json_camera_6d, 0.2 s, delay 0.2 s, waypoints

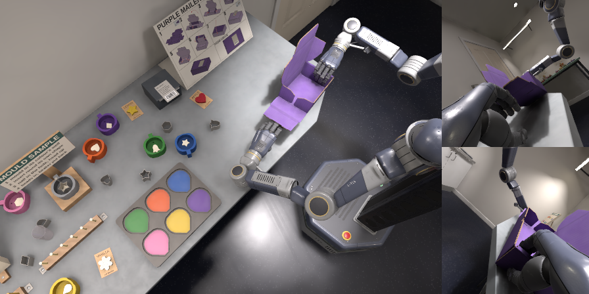R 441 -285 1393, -29 70 65, -46 49 -74, 5, tips 15 38 123, 20 58 125, 4 58 125, -13 57 121, -27 62 109. L 213 -50 1270, 44 -36 82, -35 78 52, 32, tips 15 -23 124, 21 -70 125, 4 -70 125, -12 -71 122, -27 -73 109. Base. Camera 1183, 1 -40 -92
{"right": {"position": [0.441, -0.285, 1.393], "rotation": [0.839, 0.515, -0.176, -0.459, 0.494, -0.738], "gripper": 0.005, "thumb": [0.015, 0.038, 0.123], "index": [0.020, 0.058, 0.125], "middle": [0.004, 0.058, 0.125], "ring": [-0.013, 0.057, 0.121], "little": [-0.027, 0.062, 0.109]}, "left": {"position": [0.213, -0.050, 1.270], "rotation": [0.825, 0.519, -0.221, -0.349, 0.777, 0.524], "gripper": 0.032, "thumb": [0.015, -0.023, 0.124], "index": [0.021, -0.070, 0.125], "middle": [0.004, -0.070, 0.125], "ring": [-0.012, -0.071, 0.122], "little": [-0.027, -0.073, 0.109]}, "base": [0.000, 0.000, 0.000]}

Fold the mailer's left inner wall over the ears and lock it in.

{"right": {"position": [0.437, -0.281, 1.392], "rotation": [0.843, 0.497, -0.204, -0.523, 0.670, -0.528], "gripper": 0.000, "thumb": [0.014, 0.050, 0.119], "index": [0.020, 0.048, 0.121], "middle": [0.004, 0.054, 0.123], "ring": [-0.012, 0.055, 0.120], "little": [-0.027, 0.063, 0.109]}, "left": {"position": [0.215, -0.054, 1.266], "rotation": [0.826, 0.519, -0.221, -0.348, 0.777, 0.524], "gripper": 0.032, "thumb": [0.015, -0.023, 0.125], "index": [0.021, -0.070, 0.125], "middle": [0.004, -0.070, 0.125], "ring": [-0.012, -0.071, 0.122], "little": [-0.027, -0.073, 0.109]}, "base": [0.000, 0.000, -0.001]}
